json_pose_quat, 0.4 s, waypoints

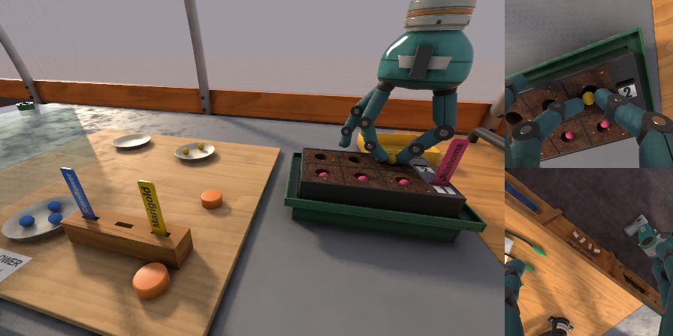R 166 -523 224, 0 0 -100, -71 70 0, 126, tips 0 -75 146, 12 74 147, -12 74 147. L 532 -70 76, 0 0 -100, -30 -95 0, 37, tips 0 14 145, 12 -69 147, -12 -12 146. Base. Head 18 29. Camera 191 28 208, 83 27 -48, 31 -95 0
{"right": {"position": [0.166, -0.523, 0.224], "rotation": [0.001, -0.386, 0.923, 0.000], "gripper": 0.126, "thumb": [0.000, -0.075, 0.146], "index": [0.012, 0.074, 0.147], "middle": [-0.012, 0.074, 0.147]}, "left": {"position": [0.532, -0.070, 0.076], "rotation": [0.002, 0.989, -0.151, 0.001], "gripper": 0.037, "thumb": [0.000, 0.014, 0.145], "index": [0.012, -0.069, 0.147], "middle": [-0.012, -0.012, 0.146]}, "base": [0.000, 0.000, 0.000], "head": [0.318, 0.498]}

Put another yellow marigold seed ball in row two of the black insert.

{"right": {"position": [0.166, -0.523, 0.223]}, "left": {"gripper": 0.041, "thumb": [0.000, 0.016, 0.145], "index": [0.012, -0.069, 0.146], "middle": [-0.012, -0.014, 0.146]}, "head": [0.316, 0.497]}
